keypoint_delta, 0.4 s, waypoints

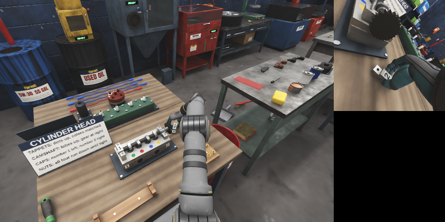R 45 673 642, 0 100 -1, -99 0 17, 20, tips 13 24 104, 20 57 105, 5 57 104. Base. Camera 696, 0 65 76, 100 0 0

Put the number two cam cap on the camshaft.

R500500500483500503518500497t500507499i500495499m500495500 B500500500
